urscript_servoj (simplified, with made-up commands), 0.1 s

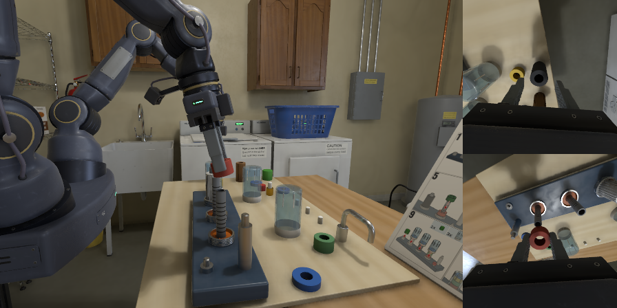R joints -46 12 -43 119 -26 42 40, 412 -231 191, 24 -9 -97, 34 94 0, 36. L joints -5 36 -14 91 -15 53 -19, 506 264 114, 0 0 -100, 37 93 0, 58. Torso joints 572. Base. Camera 315 -646 280, 27 95 -17, 96 -27 0
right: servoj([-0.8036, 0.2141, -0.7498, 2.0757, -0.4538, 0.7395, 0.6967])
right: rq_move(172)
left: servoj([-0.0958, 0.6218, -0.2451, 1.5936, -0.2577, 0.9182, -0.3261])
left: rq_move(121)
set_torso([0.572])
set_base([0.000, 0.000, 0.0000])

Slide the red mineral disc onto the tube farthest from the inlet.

right: servoj([-0.8001, 0.2159, -0.7484, 2.0709, -0.4476, 0.7448, 0.6912])
right: rq_move(255)
left: servoj([-0.0961, 0.6206, -0.2453, 1.5950, -0.2580, 0.9174, -0.3259])
set_base([0.000, 0.000, 0.0003])
